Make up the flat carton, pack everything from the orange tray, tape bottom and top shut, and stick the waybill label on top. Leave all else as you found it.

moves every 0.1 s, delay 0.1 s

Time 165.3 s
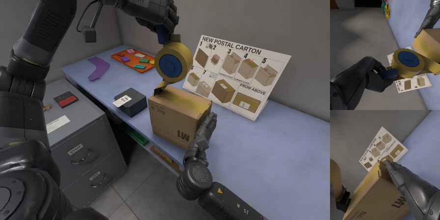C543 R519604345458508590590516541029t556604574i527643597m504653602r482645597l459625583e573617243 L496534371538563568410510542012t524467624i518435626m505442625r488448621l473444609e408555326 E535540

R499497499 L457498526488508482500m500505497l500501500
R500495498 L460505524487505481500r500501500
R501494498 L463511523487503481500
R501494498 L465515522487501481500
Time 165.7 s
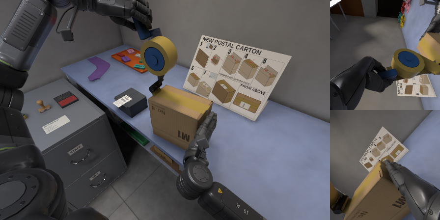C543 R520602345458508590590515540029t556604574i527643597m504653602r482645597l459625583e574617243 L482537380557562555418536544013t523467624i518436626m504443624r488449620l472445609e398556316 E535540

R501494499e501496505 L465517522487500481500
R500494499e502494506 L471514519489500483500
L483508511493500489500
R501498499 L492503504496500494500
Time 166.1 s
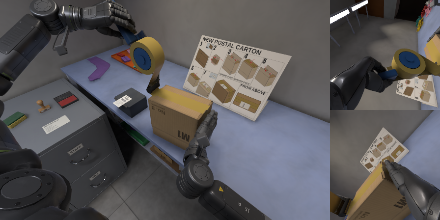C543 R520601345458508590590516541029t556604574i527643597m504653602r482645597l459625583e575616244 L471543388570555546429560537013t522467625i518436626m504443624r488449620l472445609e393554311 E535540

L496501501497500497500
R501498498 L497500501497500497500
L497501502497500496500m501504498l501499500
R500498499 L496502503497500496500
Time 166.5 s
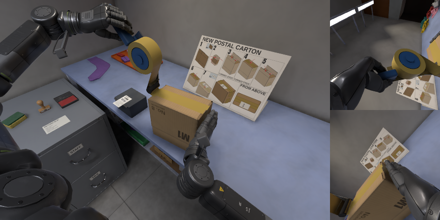C543 R520601345458508590590516541029t556604574i527643597m504653602r482645597l459625583e575616245 L470544389572554545431563535013t522467625i518436626m504443624r488449620l473445609e393554311 E535540

L494502503497500496500t497469486l502500500e501503502
R501497499 L494502502497500496500e502510503
Re499499502 L494503503497500496500i501521493m500503499l502501499
L493502503497500495500
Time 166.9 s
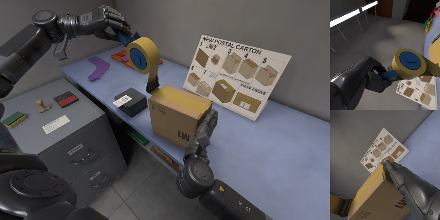C543 R520600345458508590590516540029t556604574i527643597m504653602r482645597l459625583e574616245 L467546391574552543434568533014t521469625i519437626m505443625r488449620l474444609e393556311 E535540

R500497499 L492499503497500495500e503512503
R500498499e500497503 L486510507494500491500t499468486l500499500e507526506
R500495499e502494507 L477518513490500485500e513542509
R500494500e503491508 L472528517487499481500e519550510
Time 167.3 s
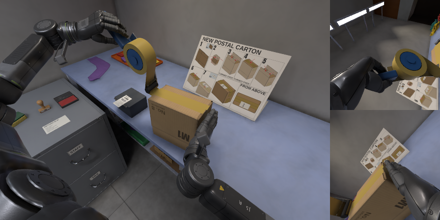C543 R519599345458508590590516540029t556604574i527643597m504653602r482645597l459625583e575614246 L460552396581544538445579525014t520469625i519437626m504443625r488449620l474443609e396565313 E535540

R499495500e504491509 L473534517486500480500e524550511
R500494500e503490509 L477538515486500480500e529547510
R500494499e503491509 L481542512487500481500e533544510
R499494499e502490509 L483545511487500481500t501467486i501519493l502500500e537540511
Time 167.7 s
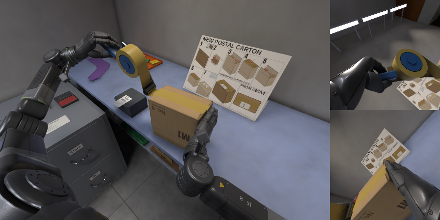C543 R519597345458508590590516540029t556604574i527643597m504653602r482645597l459625583e577611249 L451568402591527532468594509014t520469625i519437626m504443625r488449620l474443609e407585317 E535540

R499494500e502490509 L484546510487500481500e538530513
Re500493507 L491532506490500486500e527516511
Lt502467485i500519493l501500500
L501498498
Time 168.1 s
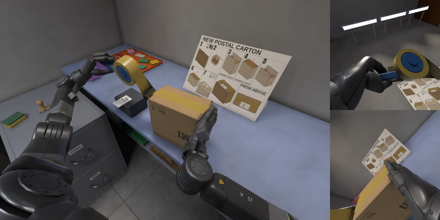C543 R519596346458508590590516540029t556604574i527643597m504653602r482645597l459625583e578608250 L447579404594517530483599499014t520469625i519438626m505443625r488449620l475442609e417594319 E535540

hold
hold
hold
hold
R499499499 Lt503466485m500502499
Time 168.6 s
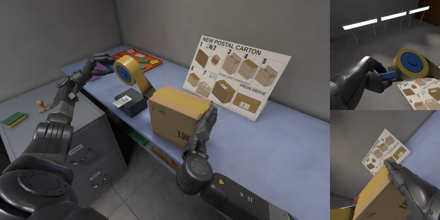C543 R519596346458508590590516540029t556604574i527643597m504653602r482645597l459625583e578608251 L447579404594517530482598499014t520470625i519438626m505443625r488449620l475442609e417593320 E535540

hold
hold
Lt504466485l500499500
hold
hold
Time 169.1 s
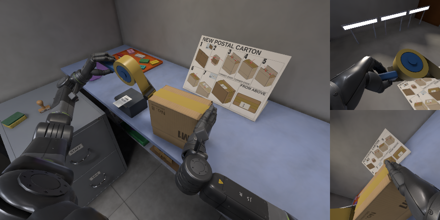C543 R519596346458508590590516540029t556604574i527643597m504653602r482645597l459625583e578608251 L447579404594517530482598499014t520469625i519438626m504443625r488449620l474441609e417593320 E535540

R499498500 L506496496495499499500
R498498500 L510496493491498500500t504466485l499500500e496520484
R498498500 L511496491491498500500e498522483
R498499499 L509496491493498500500e501517487
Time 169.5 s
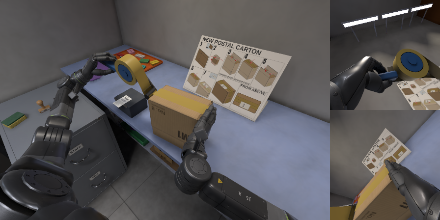C543 R518596346458508590590516541029t556604574i527643597m504653602r482645597l459625583e577608251 L450578403593520530482598492014t520469625i519437626m504443625r488449620l473441609e416599315 E535540

R499498500 L508496492e503511492
R499499500 L507499493e504509495
L504504496
R499499499 L503509497
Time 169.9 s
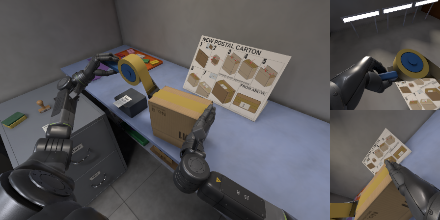C543 R518596347458508591590515540030t556604574i527644596m504653601r482645597l459625583e577608252 L452579401593522531481597488014t519470625i519438626m504443625r488449620l473440609e417603312 E535540

L502511498
Rr500499501 L502513498499500498500
Rt500500501 L502512498t506465484l501501500
Rm500500501 L502513498
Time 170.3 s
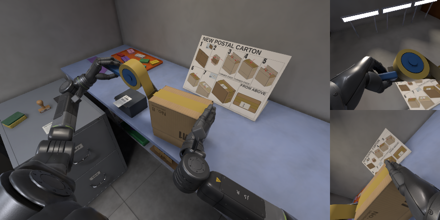C543 R517596347458508591590515540030t556604574i527644596m504653601r482645597l459625583e577608252 L453584401593521531482598488014t519470625i519438626m504443625r488448621l473440609e418605312 E535540

R498499499i500499501 L502513498
L501512498
R500499499 L496506502
R501499498m501500500 L490501506
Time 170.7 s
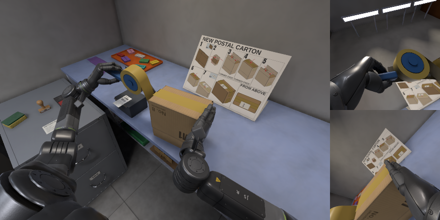C543 R517596347458508591590516540030t556604575i527644596m504654601r482645597l459625583e577608252 L452589401593521531482598488014t520469625i519438626m504443625r488448621l473440609e419605312 E535540

R502499497t499501500m500499500 L486497509
R503499497 L486497508
Rt501500500 L491496505
R502499498m500501500
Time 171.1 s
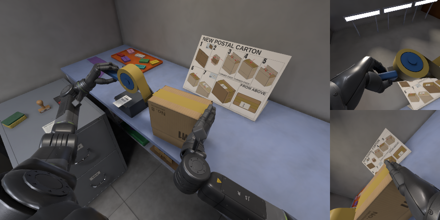C543 R518596346458508590590516540029t556604575i527643597m504653602r482645598l459625583e578608251 L447589404593521530482598488014t521469625i519437626m504443625r488448621l473440609e420599318 E535540

hold
L500497498
Rt499500500 Ll501502499
Rm500500499
